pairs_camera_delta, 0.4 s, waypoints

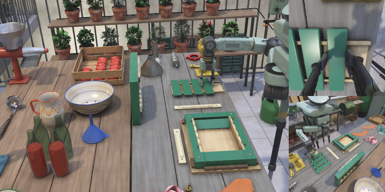R 371 -82 2033, 4 87 50, 100 -5 0, 47. Base. Camera 1848, -5 -87 -50

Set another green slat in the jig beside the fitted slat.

position x=-2 y=-31 z=-24 rotation rx=+0.0 ry=-0.6 rz=-1.0 grip=-8 | base forward=+0 left=+0 turn_left=+0.0
